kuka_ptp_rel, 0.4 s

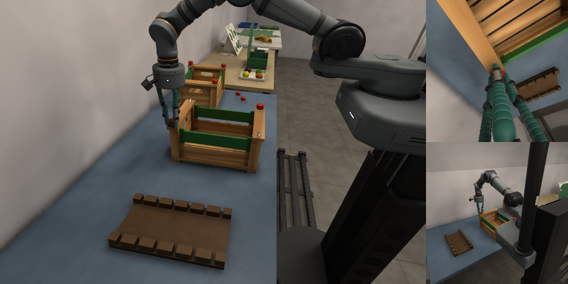R joints 4 -8 59 69 -17 62 62, 685 19 962, 0 -1 -100, -96 -27 0, 27. Torso joints 873. Base. Camera 397 684 1361, 17 -81 -56, -97 -22 3

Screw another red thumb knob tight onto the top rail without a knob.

PTP_REL {A1 -2.36, A2 3.11, A3 0.65, A4 -1.50, A5 -0.78, A6 1.99, A7 46.46}
GRIP(0.0)
